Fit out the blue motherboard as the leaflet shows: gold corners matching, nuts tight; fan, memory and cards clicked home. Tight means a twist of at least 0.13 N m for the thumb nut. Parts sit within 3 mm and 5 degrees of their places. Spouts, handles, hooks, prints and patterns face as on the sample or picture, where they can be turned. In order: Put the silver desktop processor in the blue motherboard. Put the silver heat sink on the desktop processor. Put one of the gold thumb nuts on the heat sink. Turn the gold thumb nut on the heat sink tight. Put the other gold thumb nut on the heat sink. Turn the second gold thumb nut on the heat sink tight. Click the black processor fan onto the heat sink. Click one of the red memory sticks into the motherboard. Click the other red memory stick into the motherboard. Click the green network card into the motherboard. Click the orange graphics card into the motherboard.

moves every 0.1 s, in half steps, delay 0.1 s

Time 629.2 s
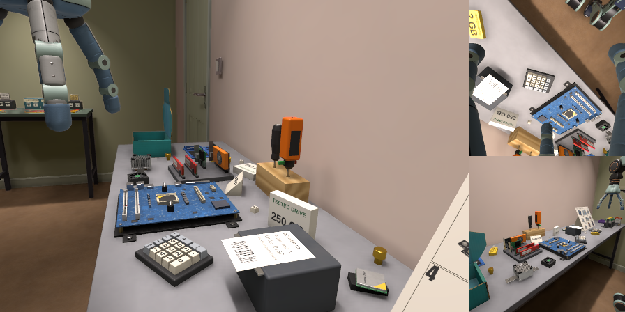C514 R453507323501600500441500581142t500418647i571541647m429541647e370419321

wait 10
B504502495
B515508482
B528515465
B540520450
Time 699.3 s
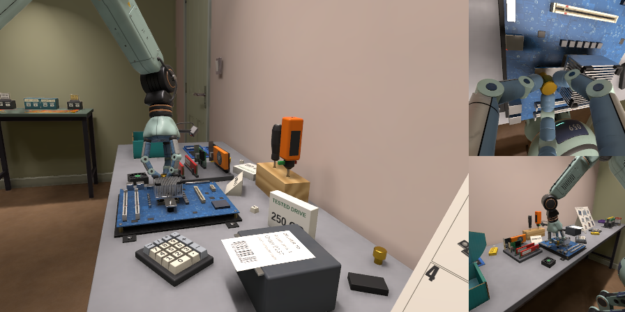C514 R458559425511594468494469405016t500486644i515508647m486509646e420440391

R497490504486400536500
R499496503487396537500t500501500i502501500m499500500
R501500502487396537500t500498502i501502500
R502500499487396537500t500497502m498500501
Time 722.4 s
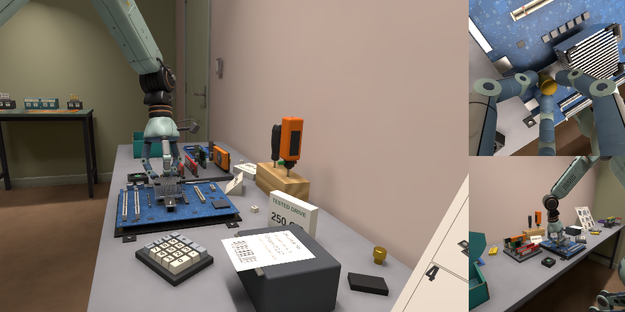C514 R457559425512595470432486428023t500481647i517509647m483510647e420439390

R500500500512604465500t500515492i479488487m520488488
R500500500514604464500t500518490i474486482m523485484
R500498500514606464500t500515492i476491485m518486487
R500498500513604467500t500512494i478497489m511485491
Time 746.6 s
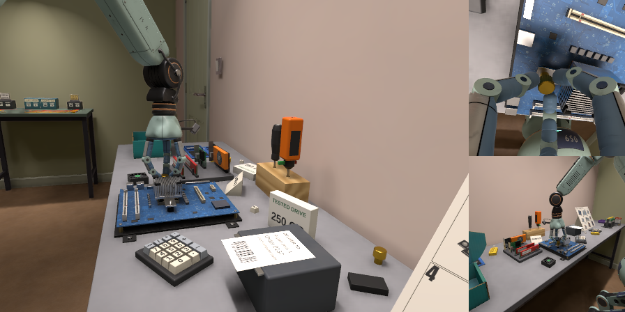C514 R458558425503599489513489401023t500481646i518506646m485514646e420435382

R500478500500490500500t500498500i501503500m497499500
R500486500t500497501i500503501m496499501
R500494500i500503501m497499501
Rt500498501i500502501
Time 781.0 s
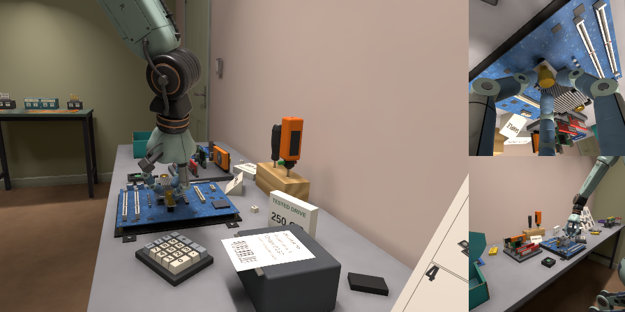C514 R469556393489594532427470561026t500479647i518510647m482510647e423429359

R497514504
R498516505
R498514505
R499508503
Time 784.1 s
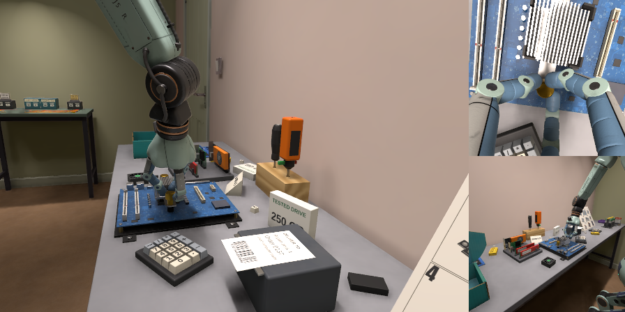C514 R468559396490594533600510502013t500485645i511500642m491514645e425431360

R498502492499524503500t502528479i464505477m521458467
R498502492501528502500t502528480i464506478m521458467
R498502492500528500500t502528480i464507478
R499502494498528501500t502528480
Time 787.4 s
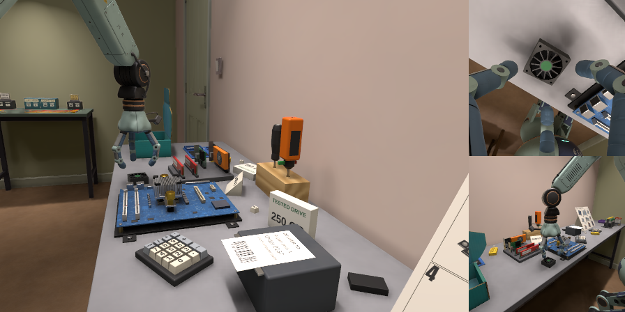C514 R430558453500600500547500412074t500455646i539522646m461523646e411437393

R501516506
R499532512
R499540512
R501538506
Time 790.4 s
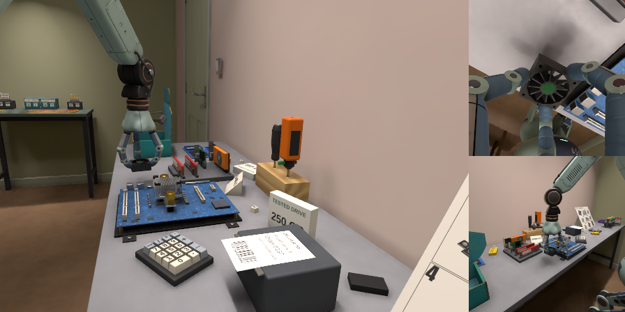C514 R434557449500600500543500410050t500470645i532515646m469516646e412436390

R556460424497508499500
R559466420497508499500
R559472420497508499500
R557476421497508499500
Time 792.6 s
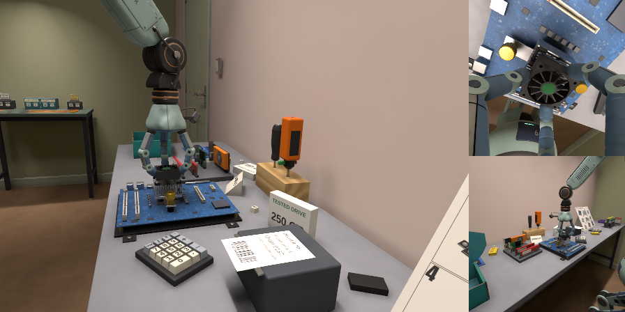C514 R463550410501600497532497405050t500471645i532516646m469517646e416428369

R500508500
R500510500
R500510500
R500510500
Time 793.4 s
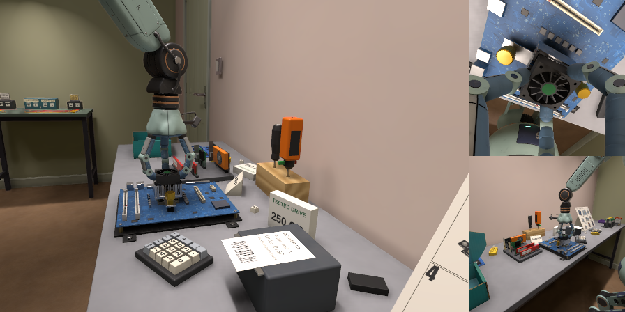C514 R463552411500600498531498405050t500471645i531516646m469517646e417429370

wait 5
R500498500
hold
hold
Rt500510497i480492494m520492494
Rt500501500i499500500m501500500
Rt500498500i502501500m498501500
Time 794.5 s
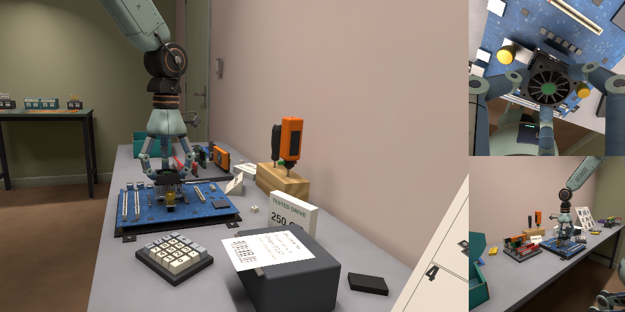C514 R463552411500600498531498405051t500471645i532516646m469517646e417429370

Rt500496500i503502500m497502500
Rt500490500i506504500m494504500
Rt500489501i506505500m494504500
Ri502503500m497502500
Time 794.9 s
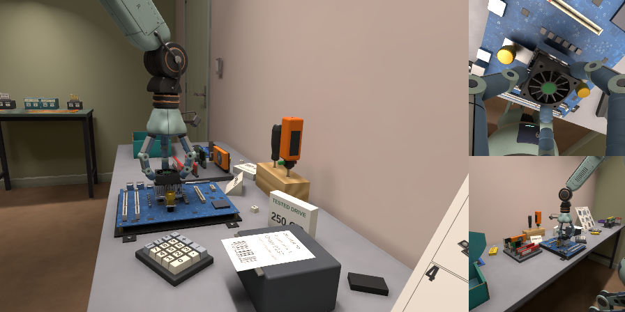C514 R463552411500600498531498405060t500465645i536519646m465519646e417429370

Rm500501500
R500496500
R500488500
R500478500
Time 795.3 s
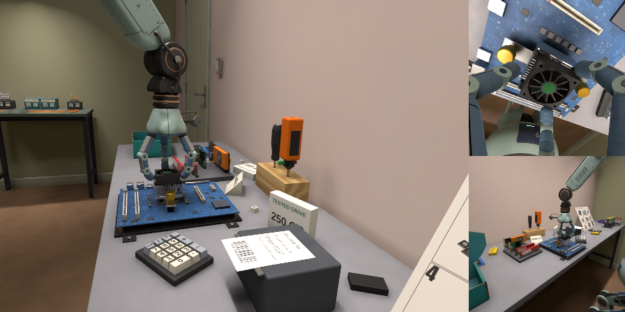C514 R463552411500600498531498405070t500458646i538522646m462522646e417429370

R500472500
R500478500
R500490500
hold
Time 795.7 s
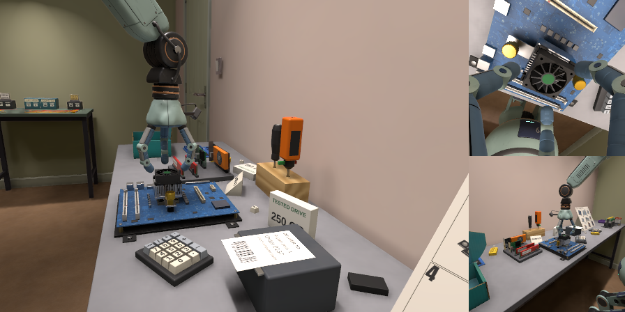C514 R463547411500600498531498405070t500458646i538522646m462522646e414427368

hold
R503496519500490500500t500505500i495497500m505497500
R504492540501476502500t500511500i490494500m510494500
R506488566501458502500t500511500i490494500m510494500
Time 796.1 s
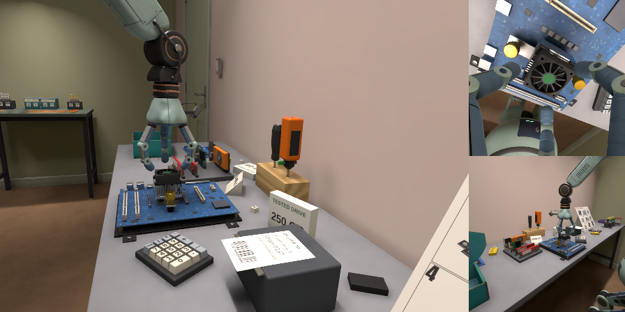C514 R463546411500600498532498405070t500458646i538522646m463522646e415427368

R508486581501444502500t500511500i490494500m510494500
R508490585501438502500t500511500i490494500m510494500
R507494588503434501500t500511500i490494500m510494500
R508500585503432501500t500503499i495498498m505497498
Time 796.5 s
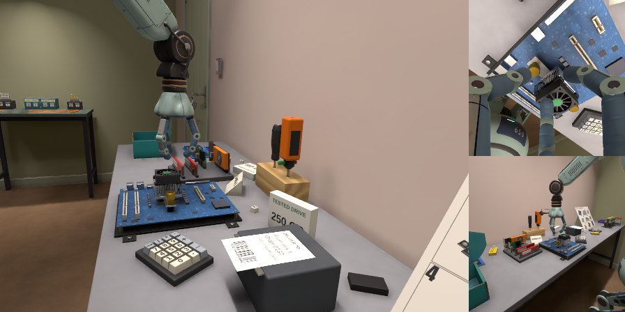C514 R464543428500600498566499425039t500473646i525514647m476514647e418431376

R508504581503434501500t500511496i485492493m515491493
R507510579503434501500t500503499i495498498m505497498
R507514577501434502500t500511496i486492494m514492494
R508518581501432502500t500497503i505502504m495503504
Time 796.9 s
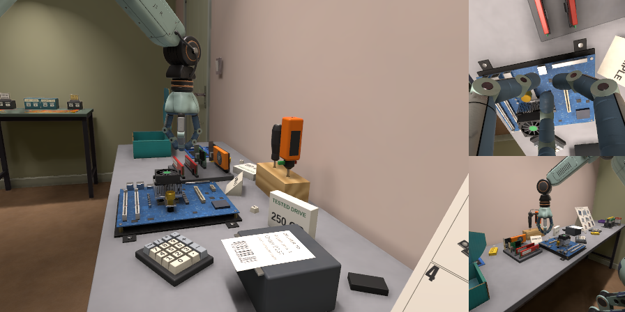C514 R466544446500600499594500466014t500484644i512507643m488507643e422438386

R508524581503432501500t500503499i496497499m504498499
R506530581503436501500t500494503i508504504m492505504
R507530577503442501500i505503503m494503503
R506526562503454501500
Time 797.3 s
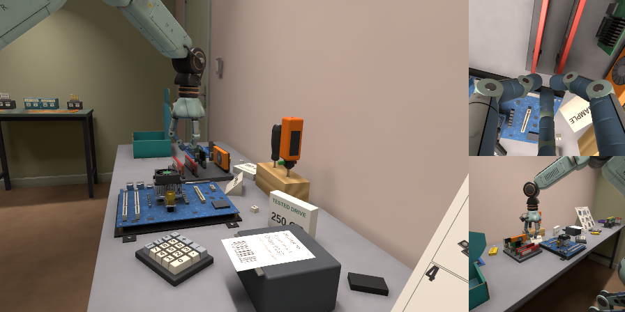C514 R468549463500600499599501515011t500485644i511506644m489506644e425449399

R504520545502468499500
R502512521502484499500
R501504506
hold
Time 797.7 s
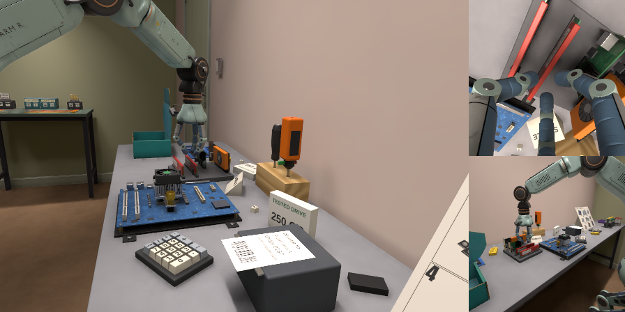C514 R469553473500600499592501540022t500481646i516509647m483509647e427457406

hold
R500512504
R497524508
R497530508
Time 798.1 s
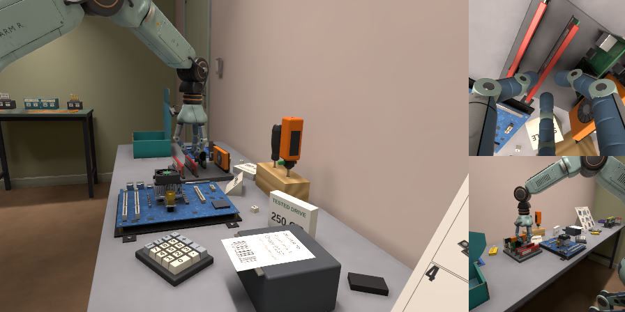C514 R469554474500600500592500540022t500480646i516509647m483509647e427458406

R498528505
R501522502
R500518500
R500512500
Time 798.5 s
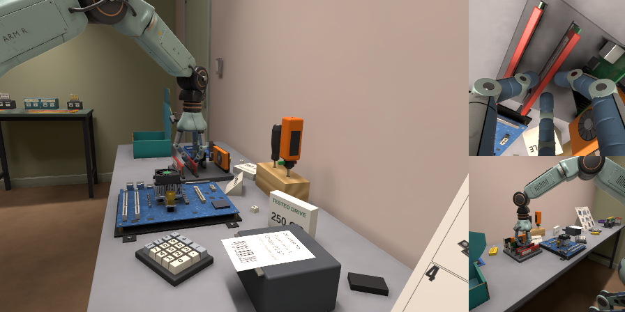C514 R468560475500600500592500540022t500480646i516509647m483509647e428461408

R500508500
hold
hold
hold
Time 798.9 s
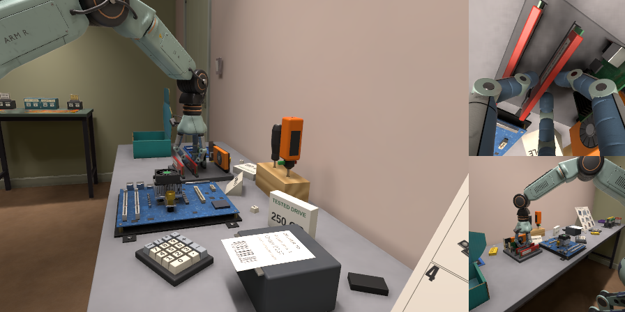C514 R469562475500600500592500540022t500480646i516509647m483509647e428462408

Rt500505500i495498500m505498500
hold
Rt500505500i495497500m505497500
Rt500505500i495497500m505497500
Rt500505500i495497500m505497500
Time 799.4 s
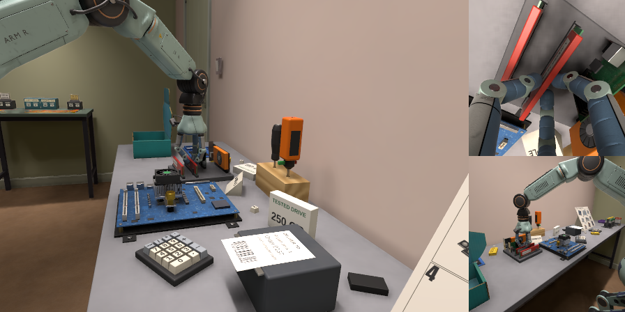C514 R469562475500600500592500540012t500485647i512507647m488507647e428462408

Rt500499500i500499500m505497500
Rm506496499
Rt500502499i498498499
Rt500515493i483490490m514490490
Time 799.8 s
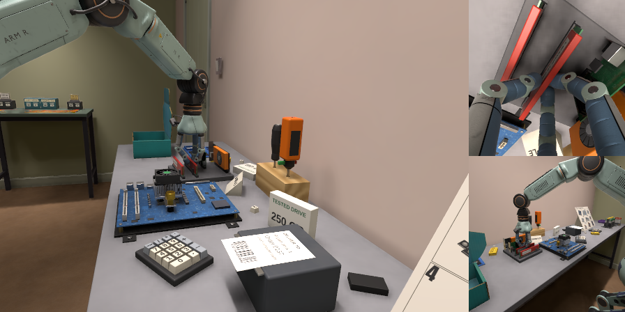C514 R469562475500600500592500540009t500485647i511507647m492506648e428462408

Rt500526486i470483477m527483476
Rt500532478i466479467m533479464
Ri467479467m533479466
hold
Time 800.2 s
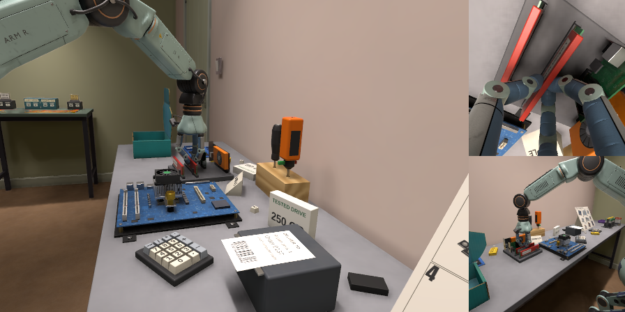C514 R468562475500600500592500540001t500488646i505505645m495505646e428462408

Rt500530479
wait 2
R500488500
R500476500
R500470500
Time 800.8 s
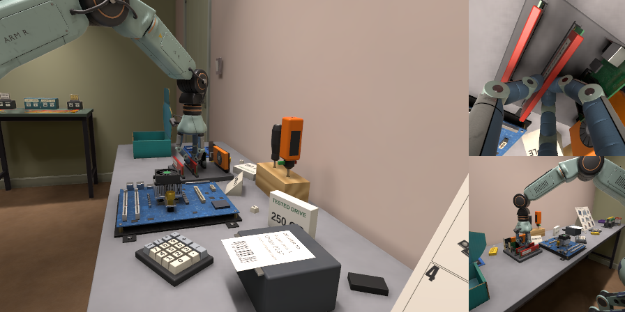C514 R469561475500600500592500540001t500489646i505505645m495505646e428461408

R498468496
R494466483
R487464464500502500500
R477460440
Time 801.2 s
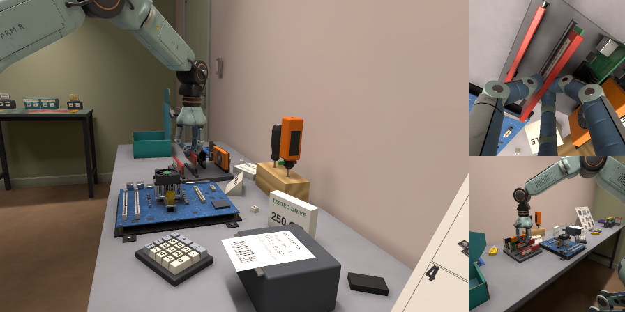C514 R468554474500600500592500540001t500489646i505505645m495505646e427457406

R470462421500502500500
R468464411
R466468408498504501500
R468474407
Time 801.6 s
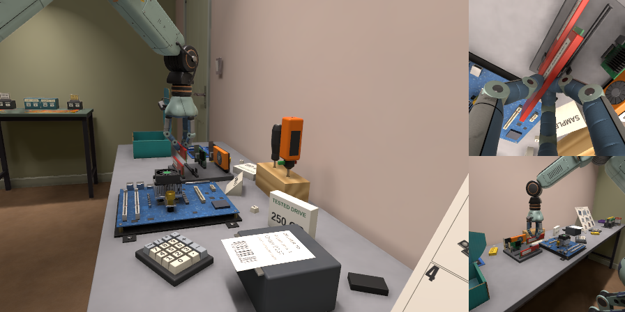C514 R462546458500600501592499538001t500489646i505505645m495505646e422442393

R469478406499504503500
R473484404
R475490403498504501500
R478500400
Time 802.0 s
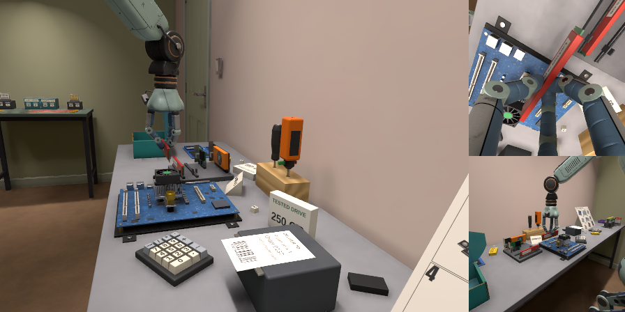C514 R455541437500600501593500536001t500489646i505505645m495505646e415431378

R480512401498502501500
R484524403498504501500
R486532409
R486542418498502501500
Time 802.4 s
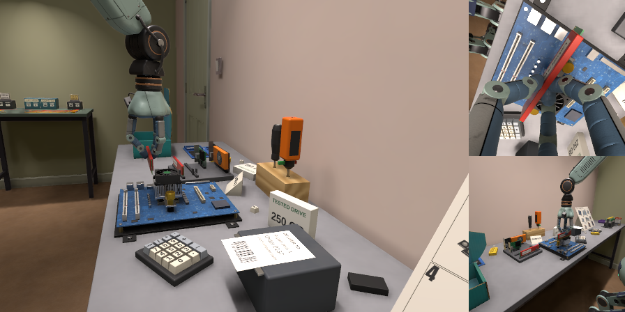C514 R451543418500600501594500534001t500489646i505505645m495505646e409425366

R489548432
R494546461498502501500
R497538486
R499522498
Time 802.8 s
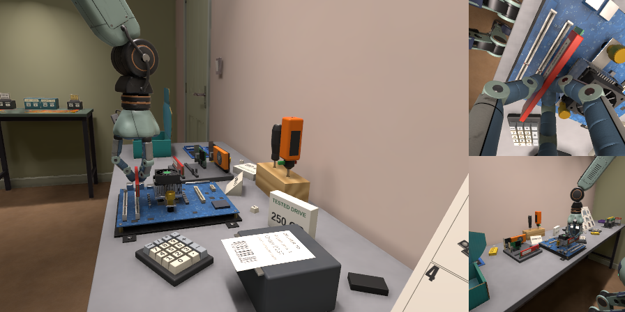C514 R449553402499600500595501532001t500489646i505505645m495505646e409424363

R500508500
hold
hold
R501504502498500501500
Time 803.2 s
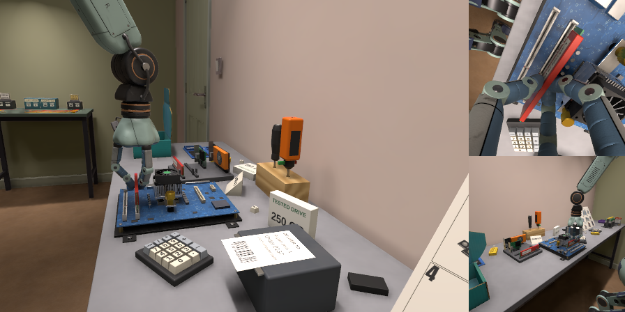C514 R448556401499600500595501532001t500489646i505505645m495505646e411425365

R499508503
R499506503498498501500
hold
R500500500
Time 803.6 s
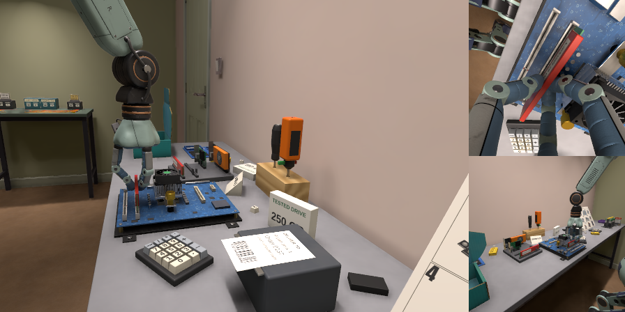C514 R448557402498600499595502532001t500489646i505505645m495505646e412426366

hold
hold
R500502500501502502500
R499506498
R499508498
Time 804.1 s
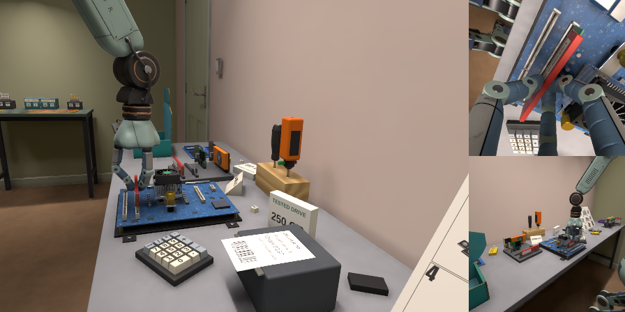C514 R448558402498600499595502532001t500489646i505505645m495505646e412426366

R500510500
R500512500
R500512500
R500512500
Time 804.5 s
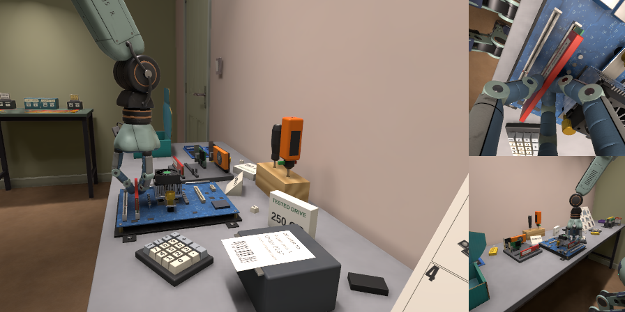C514 R448560402498600499595503532001t500489646i505505645m495505646e414427367

R500514500
R500516500
R500516500
R498514501
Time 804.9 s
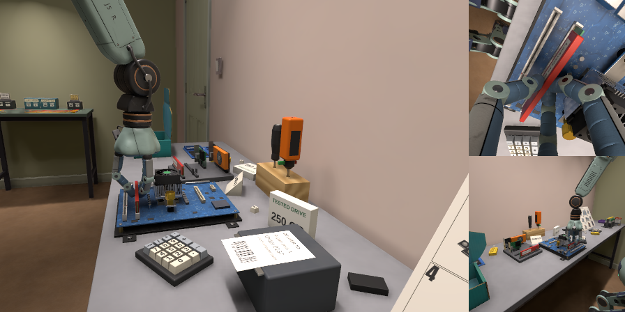C514 R448562401498600499595503532001t500489646i505505645m495505646e415428368

Ri468479468
hold
hold
R500506500
R500502500
R500500500
R500498500
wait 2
R500496500t500516491i482488486m518488486
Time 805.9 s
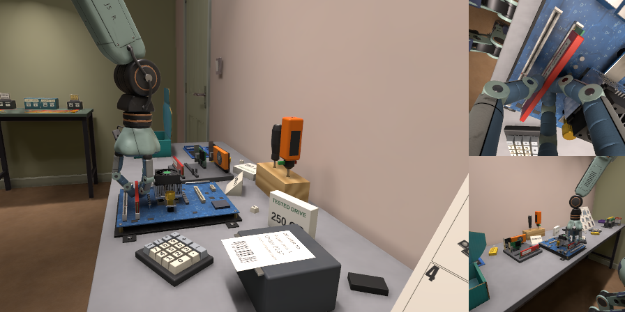C514 R448561401498600499595503532001t500489646i505506645m495505646e415428368

R500492500t500501500i499500500m501500500
R500478500t500498500i502501500m498501500
R499464507t500496499i503502499m497501499
R491462536502500499500t500493499i508503499m491504499
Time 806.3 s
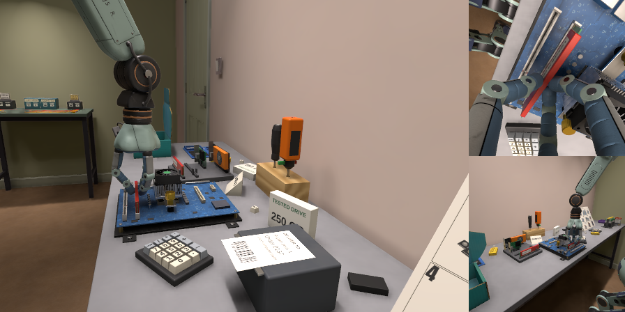C514 R448558402498600499595503532006t500486647i507507646m493507647e414427367

R482468567501498497500t500494500i508503500m491504500
R476482587t500497501i507502502m492503501
R476492601502496499500m496501501
R482498609503496496500m498500500
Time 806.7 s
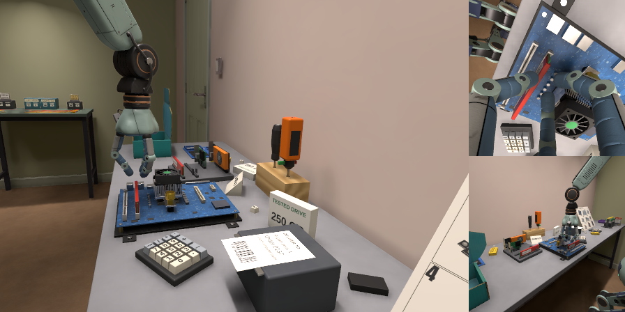C514 R444553417499600499594501533021t500480646i515510646m484510646e410426368

R494498610503496496500i501500500
R508498607504496498500
R521500606504496498500
R534500601501496497500i501500500
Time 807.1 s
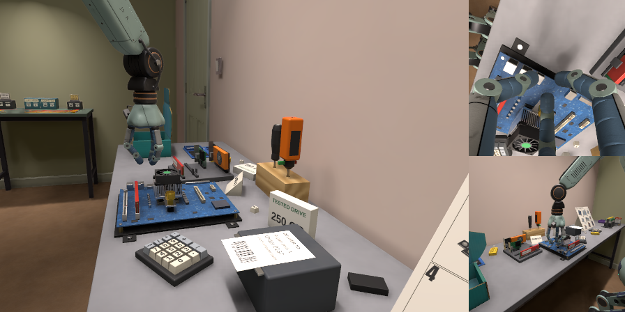C514 R444552440501600500593499536023t500480647i516510647m483510646e413431381

R544500599501496497500
R547500591504496498500
R547498582
R540498563503498496500
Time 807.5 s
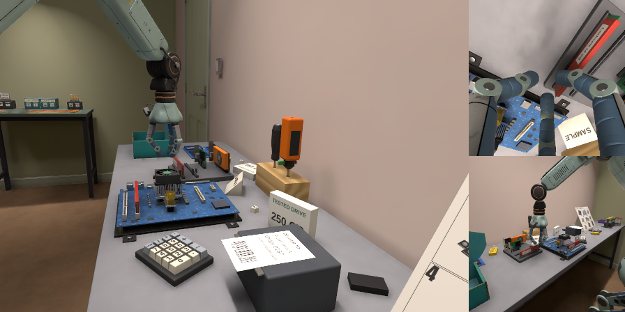C514 R453552461502600501592497539023t500480647i517510647m483510646e418441394

R529500546
R516500523
hold
hold
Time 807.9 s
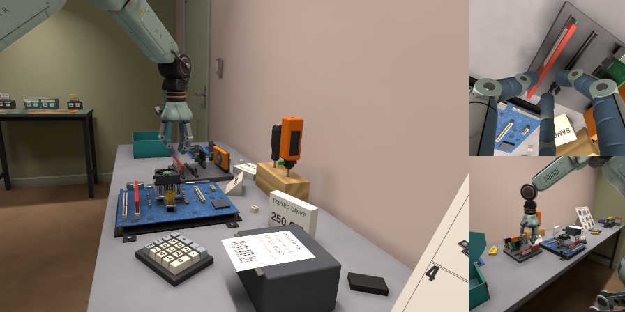C514 R459552469504600502592496539023t500481647i517510647m483510646e421448401

hold
R497514504
R497528508500498500500
R499532507
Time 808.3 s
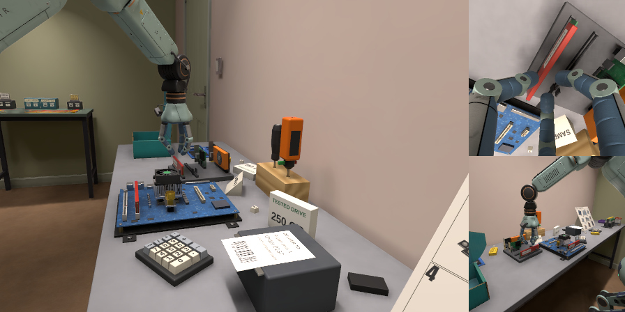C514 R458554470504600502592496539023t500481647i517510647m483510646e421448401

R500528504
R499524503
R501518502
R500512500
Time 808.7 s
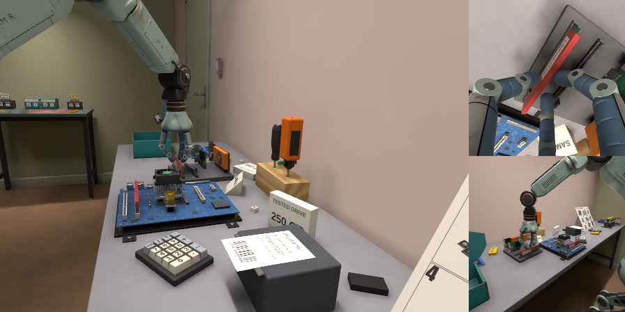C514 R458559471504600502592496540023t500481647i517510647m483510646e422451404

R500508500
R500504500
hold
hold
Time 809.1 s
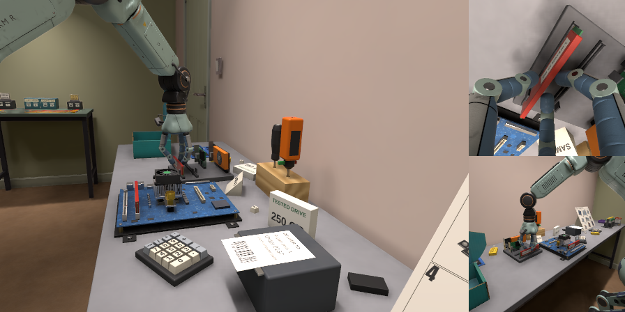C514 R458561471504600502592496540023t500481647i517510647m483510646e423452404

hold
Rt500505500i495497500m503497500
hold
Rt500505500i495497500m504498500
Rt500505500i495497500m504498500
Rt500505500i495497499m504498500
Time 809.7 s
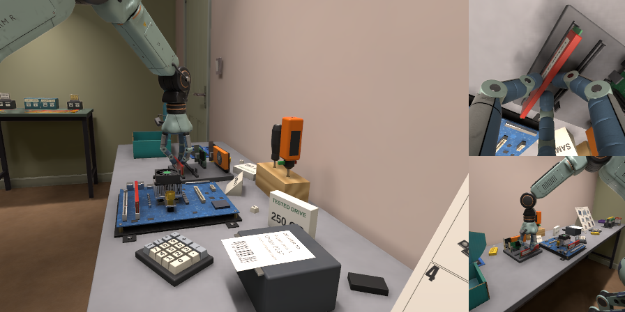C514 R459561471504600502592496540014t500486647i513508647m486508646e423452404

Rt500500499i494496499m504497500
Rt500500499i494496499m499500500
hold
Rt500502499i498497498m502498499
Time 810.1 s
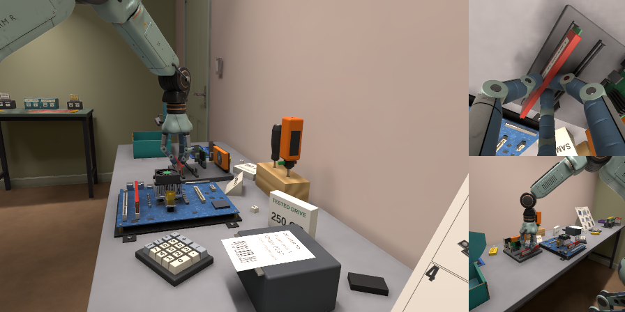C514 R459561471504600502592496540010t500486647i508506648m488507647e423452404

Rt500513493i485489488m517490490
Rt500524486i472482476m529483478
Rt500530479i467478466m533480469
Ri469479468m529481472
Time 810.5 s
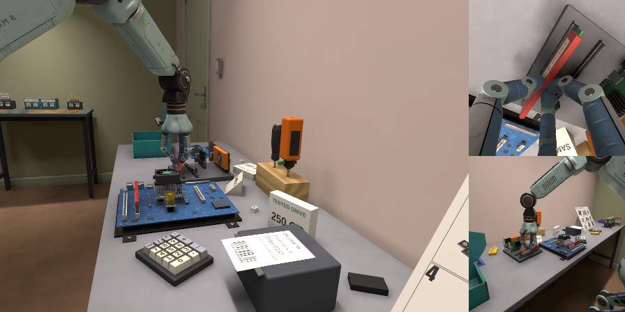C514 R459561471504600502592496540001t500488646i504505645m494505644e423452404

Ri470479469m530481470
Rt500528481i469479468
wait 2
R500486500
R500474500
R499468498
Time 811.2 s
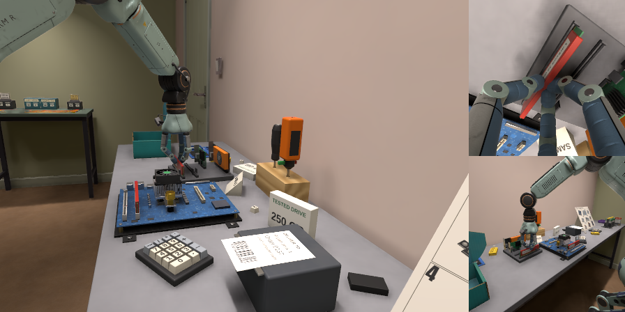C514 R459560471504600502592496540001t500489645i504505645m494505644e423452404

R500464496
R495458476
R490452452498502501500
R485448427
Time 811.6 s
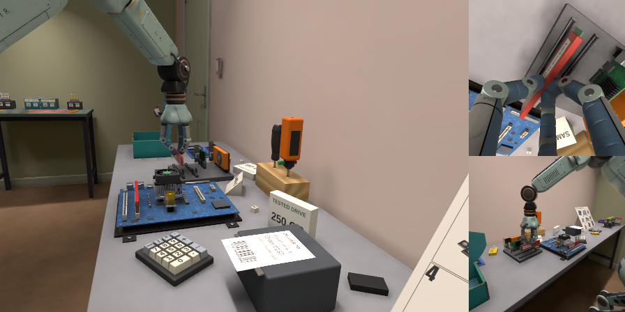C514 R458552469504600502592496540001t500489645i504505645m494505644e421447400

R479448412498504501500
R477452402
R477460398496504500500
R477474393
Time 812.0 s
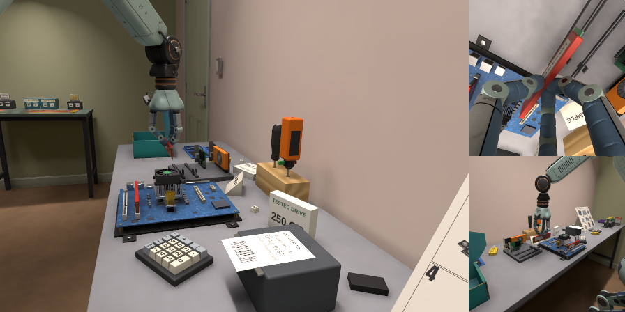C514 R454541451504600502592496538001t500489645i504505645m494505644e415434385

R474488392496504502500
R474504392496504502500
R475516394496504502500
R477530398
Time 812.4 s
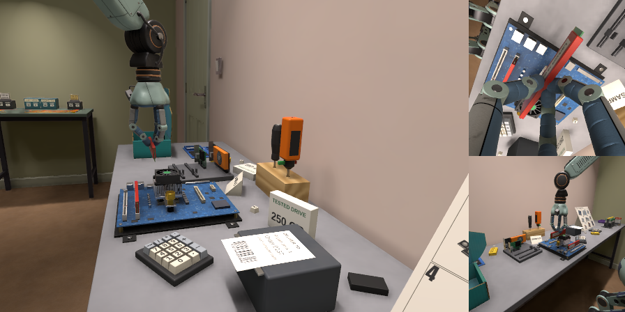C514 R449538431504600500593497536001t500489645i504505645m494505644e408425369

R478540400496502502500
R479546408
R482548422497504499500
R488548452
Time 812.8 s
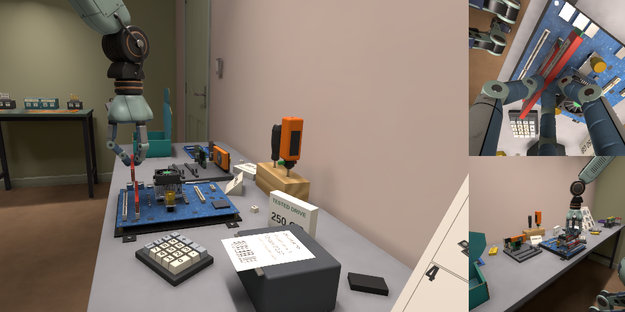C514 R444547406503600498594498534001t500489645i504505645m494505644e404422360

R495542480498500501500
R500526496
hold
hold
